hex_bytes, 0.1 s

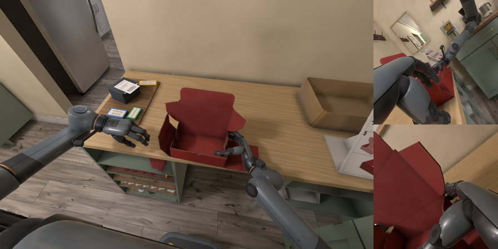R 146 550 373, -90 17 40, 40 -2 92, 96, tips 25 -18 119, 30 113 119, 6 114 121, -18 109 120. L -186 518 341, 56 83 -7, -82 56 11, 59, tips 17 -9 123, 27 -85 125, 6 -84 125, -13 -40 67. Base. Head 12 50. Camera 1409, 0 77 64, 100 0 0

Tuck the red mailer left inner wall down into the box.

8008008008008008000008008008008008008008008008008008008007267F082380184085E645800800800800800800800800800800800800800800800800800
